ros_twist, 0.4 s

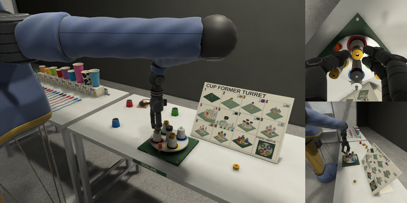R 570 -394 127, 0 0 -100, 74 68 0, 29, tips 0 -26 176, 15 25 178, -15 25 178. Base. Camera -248 -944 710, 75 53 -40, 57 -82 -2

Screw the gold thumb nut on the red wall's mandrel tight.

twist: {linear: {x: 0.005, y: -0.003, z: -0.001}, angular: {x: 0.00, y: -0.01, z: 1.78}}
gripper: {position: 0.030}
thumb: {thumb_x: 0.000, thumb_y: 0.000, thumb_z: 0.000}
index: {index_x: 0.000, index_y: 0.003, index_z: 0.000}
middle: {middle_x: 0.000, middle_y: 0.000, middle_z: 0.000}
cmd_vel: {linear: {x: 0.000, y: 0.000}, angular: {z: 0.000}}
